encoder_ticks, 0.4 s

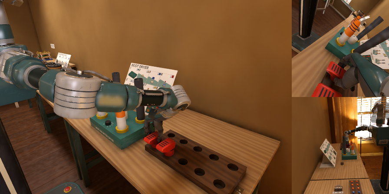R joints 64 82 -80 76 127 -81 -105, 411 -449 76, 0 0 -100, -1 100 0, 34, tips 15 21 124, 24 71 125, 6 70 125, -10 40 66, -21 39 59. Torso joints 611. Base. Camera 1 -892 498, 60 71 -37, 75 -66 -5
2777,2978,1133,2916,3495,1131,854,34,15,21,124,24,71,125,6,70,125,-10,40,66,-21,39,59,611,0,0,2048

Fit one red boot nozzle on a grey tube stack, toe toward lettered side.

2786,2983,1140,2923,3492,1119,865,18,16,33,122,23,66,124,6,63,124,-10,41,64,-21,39,59,611,0,0,2048
